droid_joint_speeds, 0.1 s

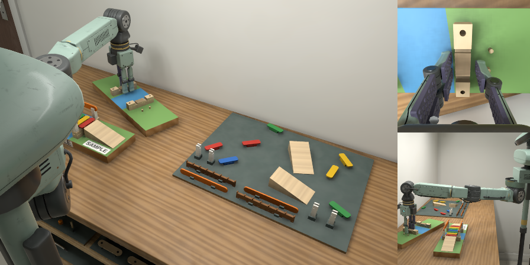R joints -42 98 92 39 83 94 30, 873 261 52, 0 0 -100, 46 89 0, 33. Torso joints 619. Base. Camera -66 -453 693, 74 32 -60, 41 -91 2

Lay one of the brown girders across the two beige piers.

[0.01, 0.07, -0.02, -0.03, -0.03, 0.07, 0.01, 0.73, 0.000, 0.000, 0.000, 0.00]
